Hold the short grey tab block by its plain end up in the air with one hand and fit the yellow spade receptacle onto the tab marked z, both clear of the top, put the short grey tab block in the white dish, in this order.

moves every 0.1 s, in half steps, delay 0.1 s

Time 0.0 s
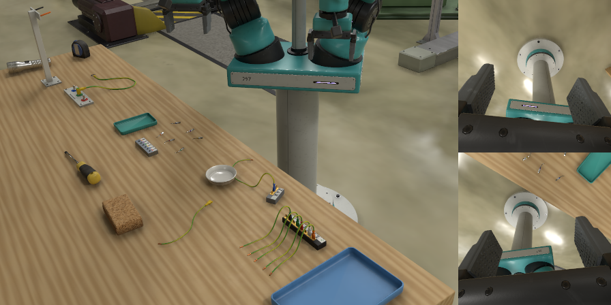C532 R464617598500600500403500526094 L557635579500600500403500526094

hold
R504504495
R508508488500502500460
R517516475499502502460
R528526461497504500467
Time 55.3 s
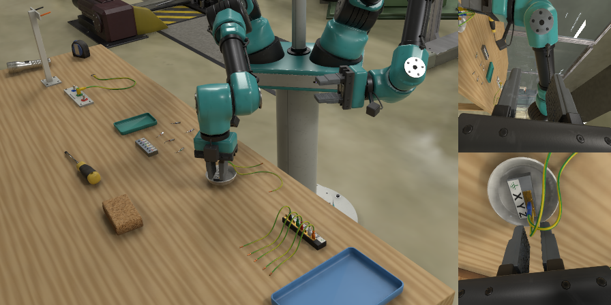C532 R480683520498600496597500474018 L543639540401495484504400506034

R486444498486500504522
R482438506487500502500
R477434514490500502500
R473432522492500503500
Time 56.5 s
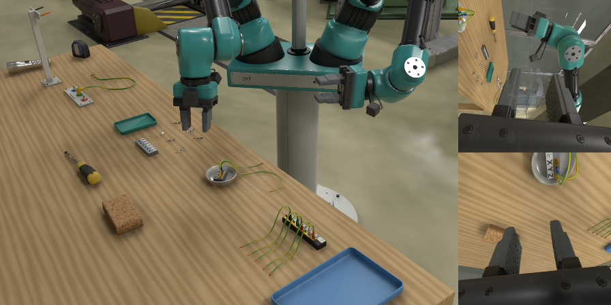C532 R469654527495598480597500474040 L543639540401495484504400506034

hold
hold
hold
hold
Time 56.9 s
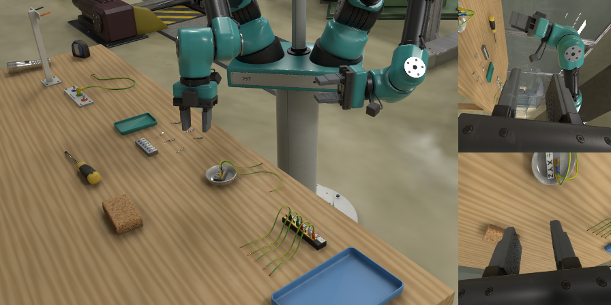C532 R469654527495598480597500474040 L543639540401495484504400506034

hold
hold
hold
hold
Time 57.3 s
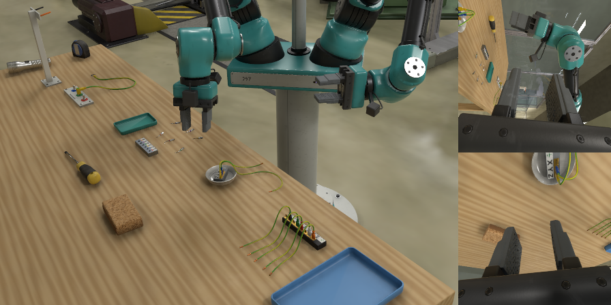C532 R469654527495598480597500474040 L543639540401495484504400506034

done
